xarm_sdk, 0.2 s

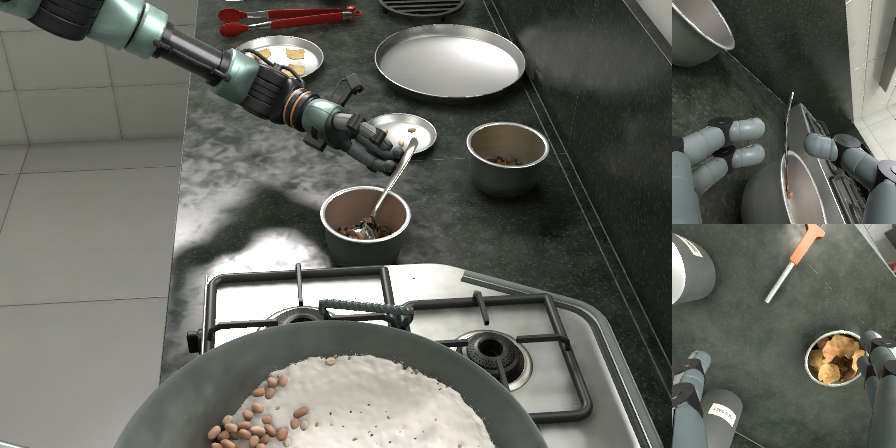R 656 -237 211, 0 0 -100, 0 100 0, 126, tips 0 -75 146, 12 74 147, -12 74 147. L 450 725 101, 100 6 -7, 10 -56 82, 30, tips 0 24 129, 12 -23 131, -12 -23 130. Camera 1049 -94 800, -51 59 -63, 76 65 0
right.set_servo_cartesian([656.5, -236.7, 210.7, -179.9, -0.1, 180.0])
right.set_gripper_position(850)
right.move_thumb(0.0, -74.9, 145.6)
right.move_index(11.5, 73.6, 146.7)
right.move_middle(-11.5, 73.6, 146.7)
left.set_servo_cartesian([450.4, 725.4, 100.7, 95.0, -34.2, 90.9])
left.set_gripper_position(201)
left.move_thumb(0.0, 24.2, 129.3)
left.move_index(11.5, -22.7, 130.5)
left.move_middle(-11.5, -22.7, 130.4)

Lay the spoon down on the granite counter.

right.set_servo_cartesian([656.5, -236.7, 210.5, -180.0, -0.1, 180.0])
left.set_servo_cartesian([460.8, 726.2, 99.8, 95.0, -34.1, 91.8])
left.set_gripper_position(134)
left.move_thumb(0.0, 19.2, 129.3)
left.move_index(11.5, -17.7, 130.5)
left.move_middle(-11.5, -17.7, 130.4)
